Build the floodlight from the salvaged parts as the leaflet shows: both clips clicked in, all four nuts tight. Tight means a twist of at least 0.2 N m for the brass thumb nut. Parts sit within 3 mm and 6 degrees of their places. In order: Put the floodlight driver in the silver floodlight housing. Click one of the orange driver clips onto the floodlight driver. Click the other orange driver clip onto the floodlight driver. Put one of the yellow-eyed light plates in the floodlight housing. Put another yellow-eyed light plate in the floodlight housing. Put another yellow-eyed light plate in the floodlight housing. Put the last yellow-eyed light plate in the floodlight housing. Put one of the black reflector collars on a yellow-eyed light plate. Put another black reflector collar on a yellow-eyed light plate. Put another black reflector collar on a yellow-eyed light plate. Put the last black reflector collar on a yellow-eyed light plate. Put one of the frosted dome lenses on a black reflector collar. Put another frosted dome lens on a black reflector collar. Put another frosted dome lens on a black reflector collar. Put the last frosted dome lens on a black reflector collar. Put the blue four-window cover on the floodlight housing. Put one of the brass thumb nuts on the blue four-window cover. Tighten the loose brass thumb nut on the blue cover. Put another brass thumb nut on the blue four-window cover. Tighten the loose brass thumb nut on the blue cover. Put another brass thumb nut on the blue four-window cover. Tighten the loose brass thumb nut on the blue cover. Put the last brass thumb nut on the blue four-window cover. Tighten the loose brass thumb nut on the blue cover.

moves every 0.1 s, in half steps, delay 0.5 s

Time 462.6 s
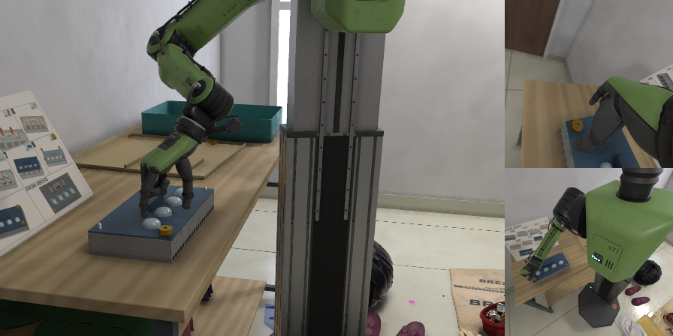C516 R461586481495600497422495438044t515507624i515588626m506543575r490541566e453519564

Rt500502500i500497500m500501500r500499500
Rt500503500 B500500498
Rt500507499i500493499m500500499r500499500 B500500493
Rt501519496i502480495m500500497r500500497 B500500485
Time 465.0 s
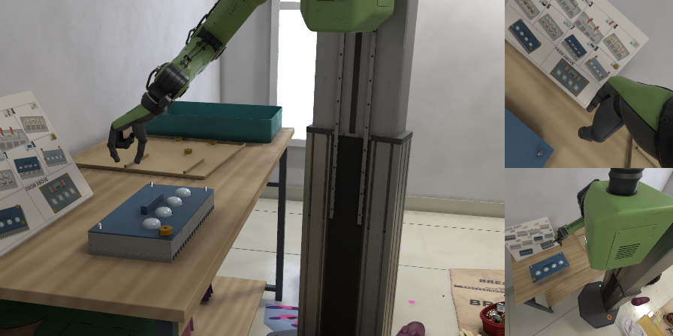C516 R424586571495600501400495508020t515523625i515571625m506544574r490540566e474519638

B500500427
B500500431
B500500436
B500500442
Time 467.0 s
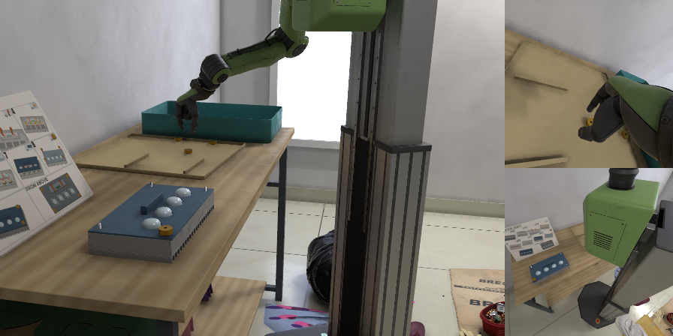C516 R450586654496600504426495567020t515523625i515571625m506544574r490540566e530519676

R514522565502492501500
R516524578503490499500
R514522586501490498500
R514520590500490496500
R516516591499490493500
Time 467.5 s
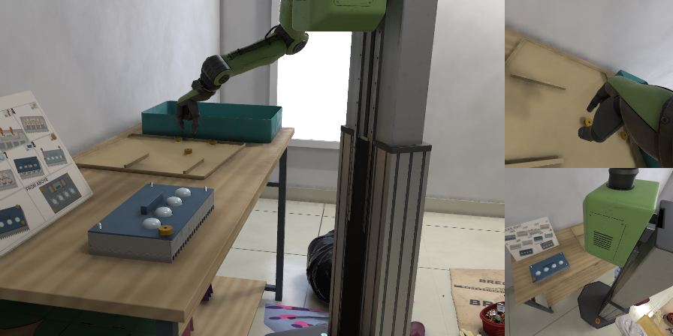C516 R451588659496600505424494565020t515523625i515571625m506544574r490540566e530513680

R516510587499490493500
R514506581498492492500
R518506571498494492500
R523508561498498492500
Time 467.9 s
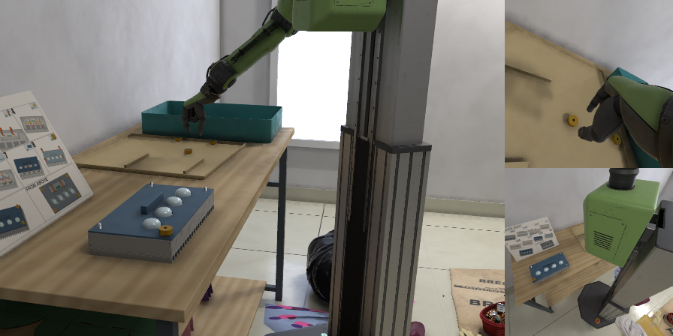C516 R454593676496600505420494559020t515523625i515571625m506544574r490540566e525498688

R527512547497500494500
R528516536495500497500
R525516525
R519512515498502499500
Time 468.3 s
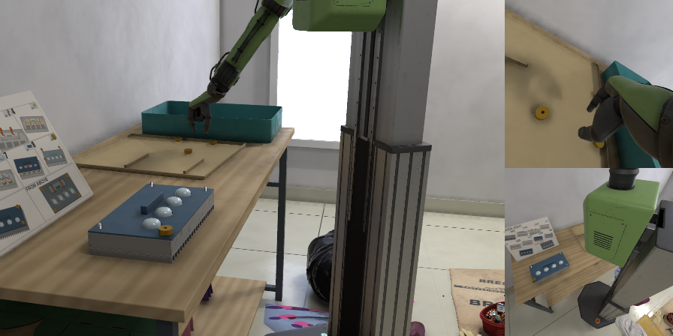C516 R457595694502600504416499554020t515523625i515571625m506544574r490540566e518486691

R510506506498502499500
R503502502
R500500500500500500500
hold
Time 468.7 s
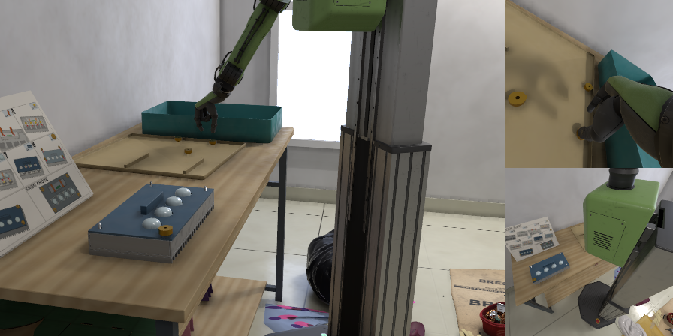C516 R463598704505600501415504553020t515523625i515571625m506544574r490540566e521487691

R500502500
R505512503500504504500
R509524505499508506500
R510530503500504504500
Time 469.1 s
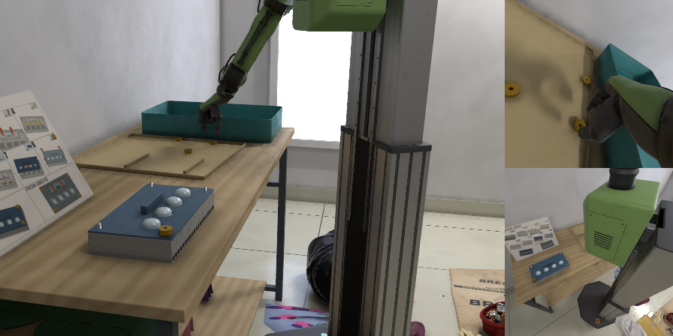C516 R465599705506600500416505554020t515523625i515571625m506544574r490540566e522488691

R504528500501498503500
R500522500501496503500
R498516499501496503500
R498512499
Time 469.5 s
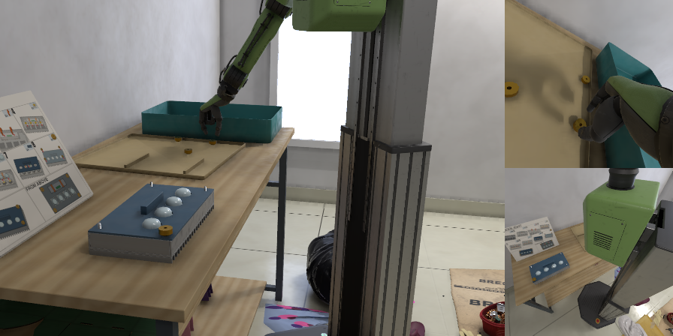C516 R466602706503600499417503556020t515523625i515571625m506544574r490540566e526492690

R498508499
R500504500
hold
hold
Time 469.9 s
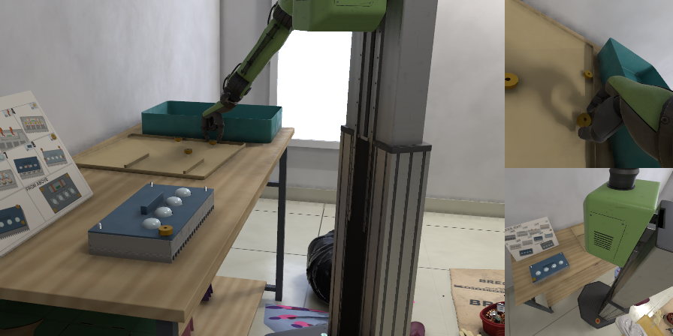C516 R466607706501600499416501554020t515523625i515571625m506544574r490540566e530500687

Rt500507500i500497501
Ri500496501
Rt500507500i500495500
Rt500506500i500493500
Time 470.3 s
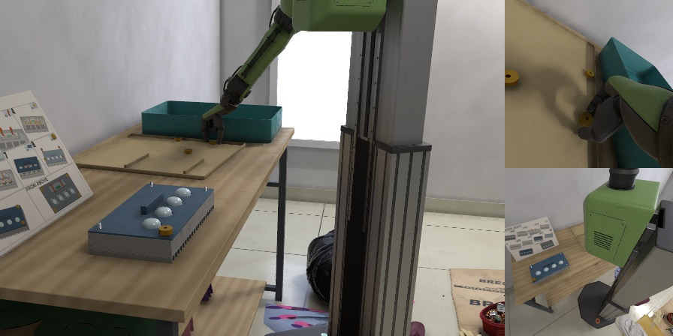C516 R466608706501600500416501554020t515523625i515571625m506544574r490540566e531502686

Rt500501499i500497499
Rt501505498i501493498m500500499r500500499
Rt501509497i501490497m500500497r500500497
Ri501491498
R500496500t501510498m500500497r500500497
